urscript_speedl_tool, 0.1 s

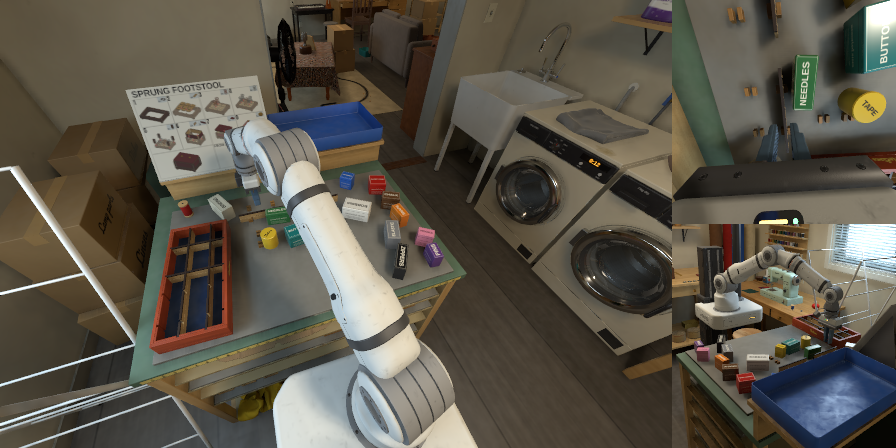R -274 612 686, 0 100 1, 31 1 -95, 17. Base. Camera 715, 0 73 68, 100 0 0

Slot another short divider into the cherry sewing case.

speedl(in_tool([0.000, 0.000, 0.125, 0.00, 0.00, 0.00]), a=5)
rq_move(216)
set_base([0.000, 0.000, 0.00])
